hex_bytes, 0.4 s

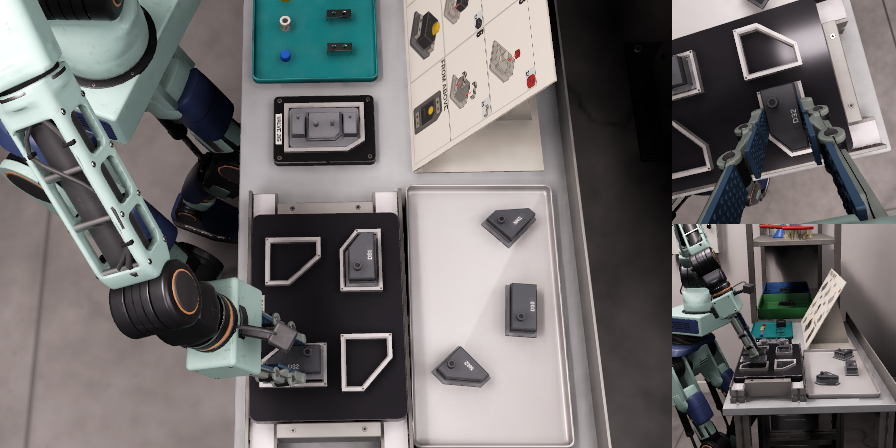R -56 1102 250, 41 91 1, 2 0 -100, 34. Camera 1229, 0 93 36, 100 0 0

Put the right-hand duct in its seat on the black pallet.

7D880983280C7F37F8D3E
